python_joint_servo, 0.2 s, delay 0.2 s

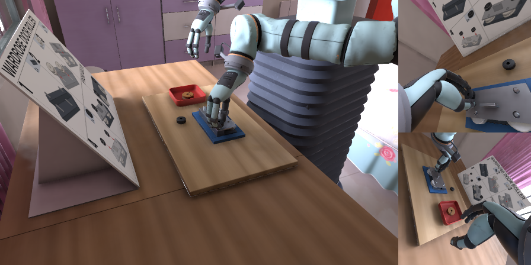R joints 63 58 -81 137 51 -89 109, 375 -115 128, 0 0 -100, 95 31 0, 44, tips 12 11 105, 20 68 105, 5 68 105. L joints 49 38 -62 103 52 -108 126, 496 139 58, 0 0 -100, -93 -38 0, 19, tips 13 -22 105, 20 -54 106, 5 -53 106. Torso joints 253. Base. Camera 838 569 392, -46 -69 -55, -83 56 0
right.servo_j([1.099, 1.020, -1.414, 2.392, 0.884, -1.552, 1.910])
right.gripper.move(0.044)
right.move_thumb(0.012, 0.011, 0.105)
right.move_index(0.020, 0.068, 0.105)
right.move_middle(0.005, 0.068, 0.105)
left.servo_j([0.861, 0.658, -1.079, 1.791, 0.912, -1.885, 2.194])
left.gripper.move(0.019)
left.move_thumb(0.013, -0.022, 0.105)
left.move_index(0.020, -0.054, 0.106)
left.move_middle(0.005, -0.053, 0.106)
torso.move(0.253)
base.move(0.000, 0.000, 0.000)

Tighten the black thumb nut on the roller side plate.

right.servo_j([1.099, 1.020, -1.414, 2.393, 0.884, -1.553, 1.911])
left.servo_j([0.885, 0.725, -1.134, 1.825, 0.859, -1.708, 2.030])
left.gripper.move(0.000)
left.move_thumb(0.014, -0.042, 0.099)
left.move_index(0.018, -0.043, 0.103)
left.move_middle(0.005, -0.047, 0.102)
